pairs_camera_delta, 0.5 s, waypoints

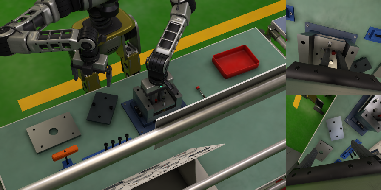R -179 -55 1584, -2 60 80, 98 19 -11, 110. L 50 16 1676, -2 60 80, -88 36 -29, 22. Base. Camera 2374, 2 -60 -80

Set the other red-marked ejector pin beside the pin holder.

R: position x=+0 y=+0 z=+0 | L: position x=-1 y=+0 z=+0 rotation rx=+0.0 ry=+0.3 rz=+0.4 grip=-22
